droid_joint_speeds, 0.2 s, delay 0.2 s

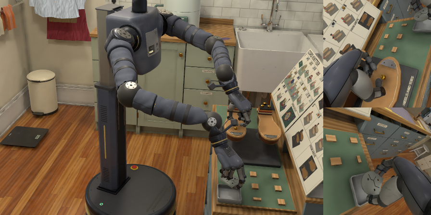R joints 61 54 -69 66 48 -53 50, 662 -475 84, 0 0 -100, 89 -46 0, 54, tips 15 11 124, 23 80 125, 6 80 125, -10 43 56, -22 42 51. L joints 79 -12 -88 57 50 -63 54, 606 -197 158, 0 0 -100, -92 39 0, 13, tips 18 -27 106, 17 -66 107, 6 -43 74, -10 -40 66, -21 -39 59. Torso joints 710. Base. Camera 877 -1618 923, -36 82 -44, 91 41 3

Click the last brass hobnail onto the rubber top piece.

[0.00, 0.00, 0.00, 0.00, 0.00, 0.00, 0.00, 0.58, 0.000, 0.000, 0.000, 0.000, 0.000, 0.000, 0.000, 0.000, 0.000, 0.000, 0.000, 0.000, 0.000, 0.000, 0.000, -0.07, -0.03, -0.03, -0.08, -0.05, 0.07, 0.00, 0.87, 0.000, 0.000, 0.000, 0.000, 0.000, 0.000, 0.000, 0.000, 0.000, 0.000, 0.000, 0.000, 0.000, 0.000, 0.000, 0.000, 0.000, 0.000, 0.00]
